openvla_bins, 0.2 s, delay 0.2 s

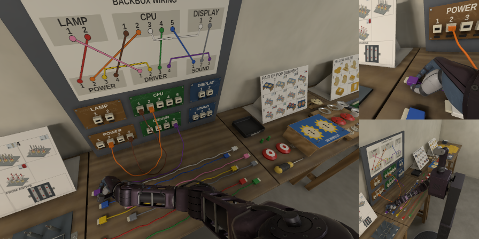R -343 309 629, -70 64 31, -32 -68 66, 8, tips 15 24 104, 13 53 105, 6 37 54, -8 34 49, -18 34 44. Base. Head -23 43. Camera 1525, 0 -73 -68

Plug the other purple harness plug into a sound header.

129 127 123 128 128 128 0 130 137 124 130 120 124 128 128 128 128 128 128 128 128 128 128 128 128 128 128
